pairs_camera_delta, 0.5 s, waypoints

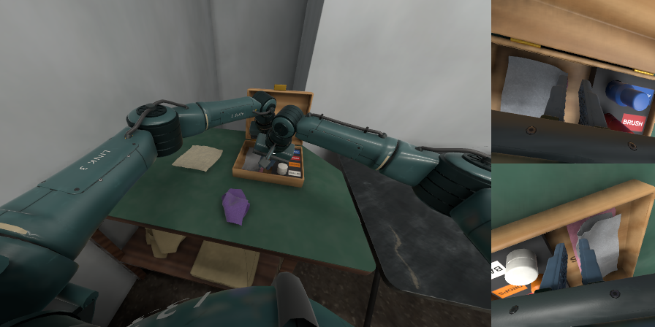R 67 4 567, -16 50 85, -95 -32 1, 17. L 91 -70 661, 19 51 84, 97 5 -24, 17. Base. Head 13 39. Camera 405, 0 -78 -63

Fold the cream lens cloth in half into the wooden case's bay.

R: position x=-26 y=-39 z=-59 rotation rx=-2.5 ry=+1.2 rz=-2.4 grip=+6 | L: position x=-23 y=-49 z=-47 rotation rx=-2.9 ry=-0.2 rz=+1.1 grip=+6 | base forward=+0 left=+0 turn_left=+0.0 | head pan=+0.2 tilt=+0.0
